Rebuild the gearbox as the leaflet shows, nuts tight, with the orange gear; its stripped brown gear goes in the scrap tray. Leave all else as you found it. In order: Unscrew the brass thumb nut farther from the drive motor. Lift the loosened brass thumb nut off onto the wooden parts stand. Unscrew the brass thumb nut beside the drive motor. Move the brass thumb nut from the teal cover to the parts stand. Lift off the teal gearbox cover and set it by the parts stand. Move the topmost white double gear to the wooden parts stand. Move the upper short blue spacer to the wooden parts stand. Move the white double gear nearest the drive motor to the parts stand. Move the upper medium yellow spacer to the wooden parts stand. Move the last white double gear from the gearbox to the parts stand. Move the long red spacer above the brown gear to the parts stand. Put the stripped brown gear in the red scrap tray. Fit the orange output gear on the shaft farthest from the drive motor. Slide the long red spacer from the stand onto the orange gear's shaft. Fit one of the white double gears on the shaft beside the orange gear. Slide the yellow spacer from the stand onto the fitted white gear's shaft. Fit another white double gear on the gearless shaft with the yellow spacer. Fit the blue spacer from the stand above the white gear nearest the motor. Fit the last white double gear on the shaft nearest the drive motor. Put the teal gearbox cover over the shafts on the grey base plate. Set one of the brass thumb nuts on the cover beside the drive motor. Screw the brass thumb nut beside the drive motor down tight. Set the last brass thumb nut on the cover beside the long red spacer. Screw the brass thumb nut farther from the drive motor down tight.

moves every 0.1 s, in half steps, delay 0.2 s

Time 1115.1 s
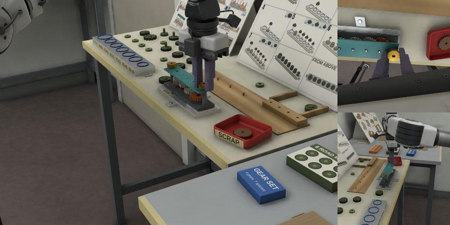C526 R513612512499600500562501421023e446547572

R502500500500610500500
R502500500498610500500
R500500500498612500500
R500500500499612498500
R500500500499612498500
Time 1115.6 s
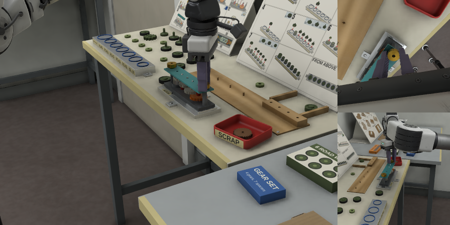C526 R513612513499600500465500406023e447552573

R500500500500610500500
R500500500500610500500
R500500500500612500500
R500500500500612500500
R500500500500612500500
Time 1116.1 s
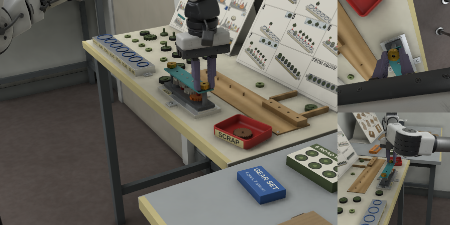C526 R513612513500600500402500480023e447555574

R500500500500612498500
R500500500500612498500e502518500
R500500500500610500500
R500500498500610500500
R500500500498612500500
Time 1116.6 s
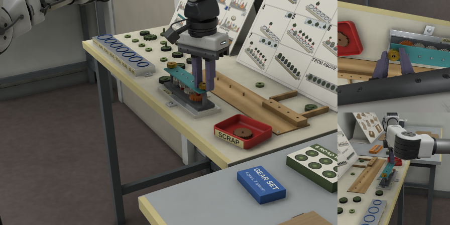C526 R513612513500600501432500574023e447559574

R500500500498612500500
R500500500499612498500
R500500500499604498500
R500500500500566500500
R500500500500526500500
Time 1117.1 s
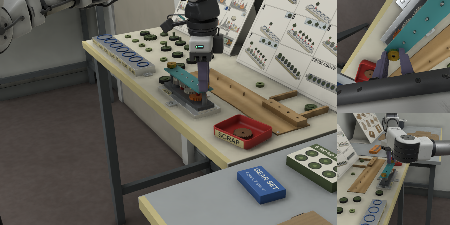C526 R513612513500600500527500596023e448561574

hold
hold
R500500500500498500511
hold
R500500500500498500500
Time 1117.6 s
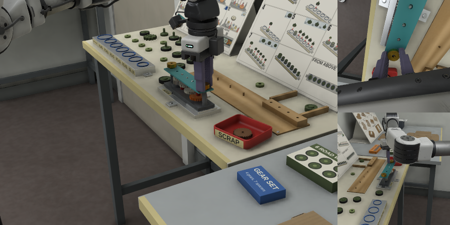C526 R513612512500600500554500584023e448562574

R500500500500490500500
R500500500500454500500
R500500500500414500500
R500500500500394500500e500498500
R500500500500390500500
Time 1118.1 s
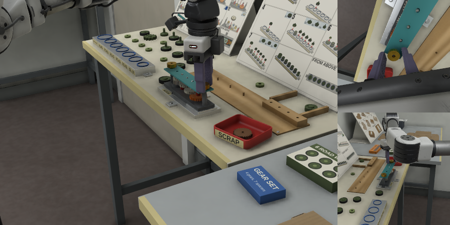C526 R514612513500600500533500594034e448561574

R500500500500388502500
R498500500500388502500
R500500500500390500500
R500500500500390500500
R500500500500388500500
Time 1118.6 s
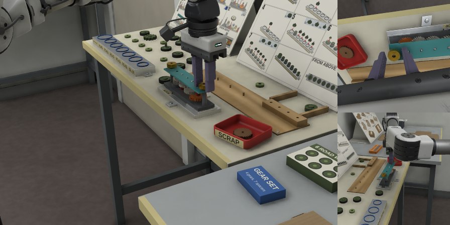C526 R513612512500600500438500578034e448559574

R500500500500388500500
R500500500500390500500e498496501
R500500500500390500500
R500500500500390500500
R500500500500390500500
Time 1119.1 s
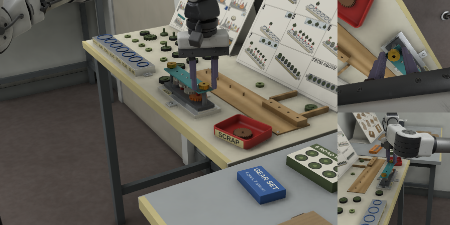C526 R513612512500600501401500488034e447556574

R500500500500388500500
R500500500500388500500
R500498500500390500500
R500500500500390500500
R500500500500390500500
